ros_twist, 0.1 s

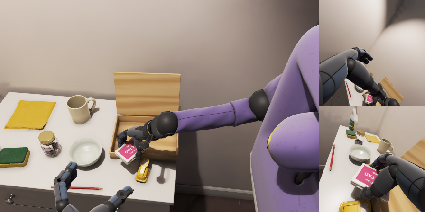R 532 -253 82, 21 24 -95, 80 -60 3, 60, tips 17 4 106, 26 79 107, 7 79 107. L 503 57 431, -17 -97 -19, -97 20 -11, 83, tips 17 11 104, 26 -92 107, 7 -92 107. Camera 379 268 844, 7 -70 -71, -99 -11 1

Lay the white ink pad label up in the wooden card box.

right_twist: {linear: {x: -0.041, y: -0.137, z: -0.006}, angular: {x: 0.01, y: 0.01, z: -0.72}}
right_gripper: {position: 0.045}
right_thumb: {thumb_x: 0.000, thumb_y: 0.000, thumb_z: 0.000}
right_index: {index_x: 0.000, index_y: 0.000, index_z: 0.000}
right_middle: {middle_x: 0.000, middle_y: 0.000, middle_z: 0.000}
left_twist: {linear: {x: 0.000, y: 0.000, z: 0.000}, angular: {x: 0.00, y: 0.00, z: 0.00}}
left_gripper: {position: 0.083}
left_thumb: {thumb_x: 0.000, thumb_y: 0.000, thumb_z: 0.000}
left_index: {index_x: 0.000, index_y: 0.000, index_z: 0.000}
left_middle: {middle_x: 0.000, middle_y: 0.000, middle_z: 0.000}
